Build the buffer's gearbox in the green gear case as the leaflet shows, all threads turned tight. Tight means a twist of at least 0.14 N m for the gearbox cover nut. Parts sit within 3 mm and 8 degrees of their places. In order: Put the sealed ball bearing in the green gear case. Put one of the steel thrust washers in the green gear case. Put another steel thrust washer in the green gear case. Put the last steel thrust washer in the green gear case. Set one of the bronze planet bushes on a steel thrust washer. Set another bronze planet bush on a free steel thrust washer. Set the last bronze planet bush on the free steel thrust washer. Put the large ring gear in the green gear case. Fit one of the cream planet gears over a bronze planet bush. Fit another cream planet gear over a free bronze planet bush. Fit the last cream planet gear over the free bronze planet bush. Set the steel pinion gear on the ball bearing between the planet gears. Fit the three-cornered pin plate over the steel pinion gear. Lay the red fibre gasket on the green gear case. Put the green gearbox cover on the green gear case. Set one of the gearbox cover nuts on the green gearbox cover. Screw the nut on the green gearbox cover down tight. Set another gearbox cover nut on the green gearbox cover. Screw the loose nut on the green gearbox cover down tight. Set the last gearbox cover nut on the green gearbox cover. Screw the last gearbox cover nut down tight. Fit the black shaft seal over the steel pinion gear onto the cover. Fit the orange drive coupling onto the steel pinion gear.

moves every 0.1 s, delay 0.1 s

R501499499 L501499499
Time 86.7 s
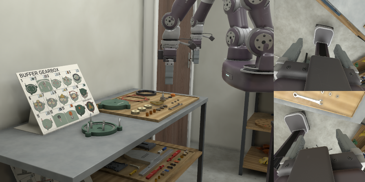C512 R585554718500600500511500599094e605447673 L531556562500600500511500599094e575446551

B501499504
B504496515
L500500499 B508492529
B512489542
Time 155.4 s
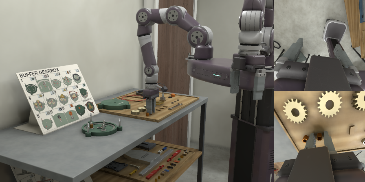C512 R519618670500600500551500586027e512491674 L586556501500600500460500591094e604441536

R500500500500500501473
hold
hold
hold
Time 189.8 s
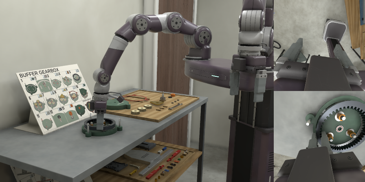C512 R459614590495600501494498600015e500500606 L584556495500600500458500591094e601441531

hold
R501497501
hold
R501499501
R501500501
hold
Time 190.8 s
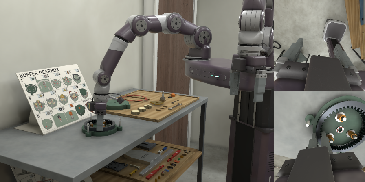C512 R459615590495600501494498600015e500502605 L584556495500600500458500591094e601441530

R501500501
R501500501
R501499501
hold
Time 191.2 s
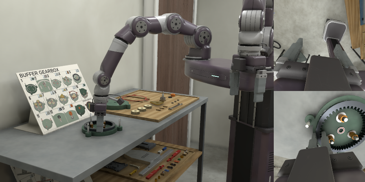C512 R459616590495600501494498600015e500503605 L584556495500600500458500591094e601441530

hold
R501500501500500501510
R501500501500500501504
R501500501501500500500
hold
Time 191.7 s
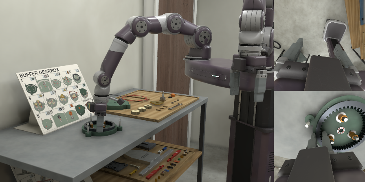C512 R459616590494600501494499600019e500503605 L584556495500600500458500591094e601441530

R501490501
R501473501
R504465507
R511470519
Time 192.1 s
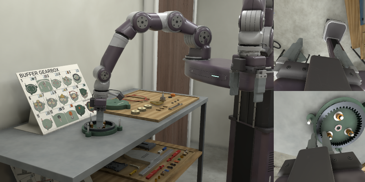C512 R459607591494600501494498600019e501494606 L584556495500600500458500591094e601441530

R518481532500501499500
R522490541
R524497546500501499539
R525501547500501499500
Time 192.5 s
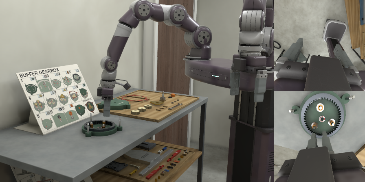C512 R468602607494600501495499600019e503483616 L584556495500600501458500591094e601442530

R526502546500501498500
R526501546e497491529 Le500501500
R525501546500501499500
R525502546
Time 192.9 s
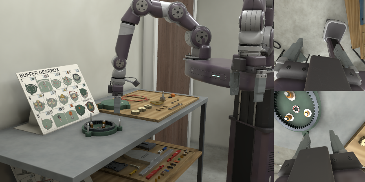C512 R479603628496600500496499600058e503479629 L584556495500600500458500591094e601442530

R525502546
R526501546500501499500
R525501546
R525502546500501499500
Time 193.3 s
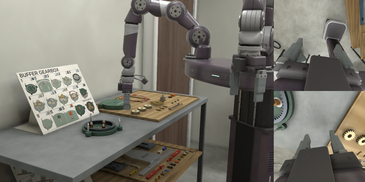C512 R488603645497600500497500600058e504478641 L584556495500600500458500591094e601442530

R525502546500501499500
R524501546e520502539 Le500499500
R523500546e526502537
R524500546499501499500
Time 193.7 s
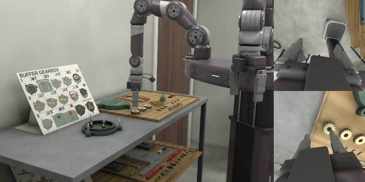C512 R499605665498600501498499600058e509478659 L584556495500600500458500591094e601442530

R524500546
R523501547
R523502547499501500500
R524503546
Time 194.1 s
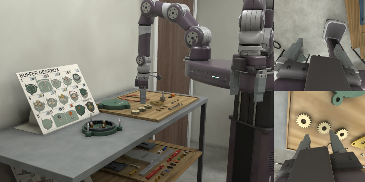C512 R509606685499600500499500600058e518479676 L584556495500600500458500591094e602442531

R523504541500501500500
R519506532500501499500
R512505519
R505502509
